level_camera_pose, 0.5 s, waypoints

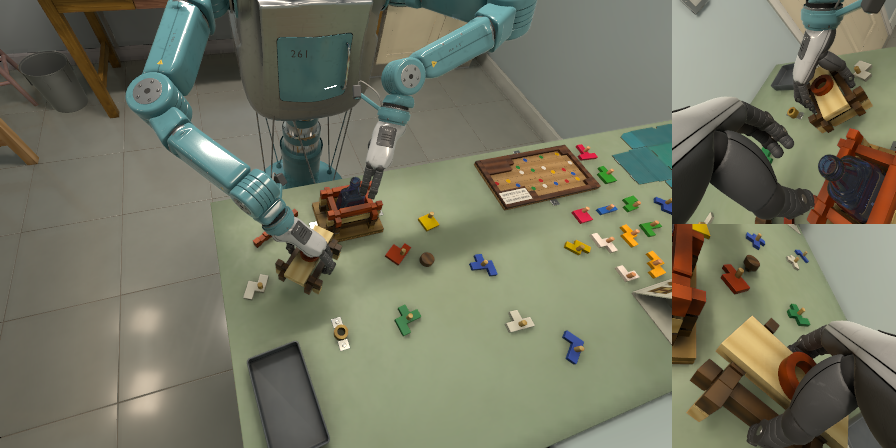R 2 683 325, 0 100 0, 91 0 -43, 74, tips 16 5 125, 23 95 127, 7 93 125. L 132 571 469, -1 100 -6, 19 6 98, 48, tips 15 -15 124, 24 -79 125, 6 -79 125. Base. Camera 761, 8 85 52, 100 -10 0
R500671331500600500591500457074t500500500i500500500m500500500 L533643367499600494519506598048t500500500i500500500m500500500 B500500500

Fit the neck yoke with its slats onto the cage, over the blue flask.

R512638351500600500568500427059t500514499i500498500m500490499 L558659352500600498505502600048
